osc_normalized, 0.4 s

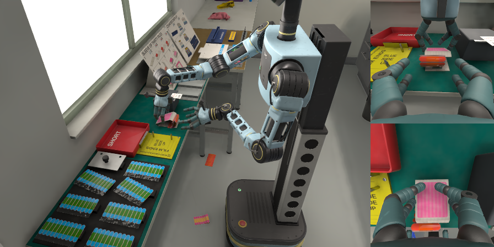R 578 -79 839, 9 -1 -100, -13 -99 0, 16, tips 19 -20 128, 19 12 126, -19 41 131, -19 -41 131. L 458 -47 848, 94 -13 -31, -14 -99 0, 85, tips 19 50 131, 19 -51 131, -19 -50 131, -19 50 131. Base. Camera 335 1083 1675, 9 -79 -60, -100 -8 -3

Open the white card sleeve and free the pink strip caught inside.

[0.000, 0.000, 0.000, 0.000, 0.000, 0.000, 0.72, 0.000, 0.000, 0.000, 0.000, 0.000, 0.000, 0.000, 0.000, 0.000, 0.000, 0.000, 0.000, 0.132, -0.022, 0.019, 0.000, 0.000, 0.000, -0.51, 0.000, 0.000, 0.000, 0.000, 0.000, 0.000, 0.000, 0.000, 0.000, 0.000, 0.000, 0.000, 0.000, 0.000, 0.000]
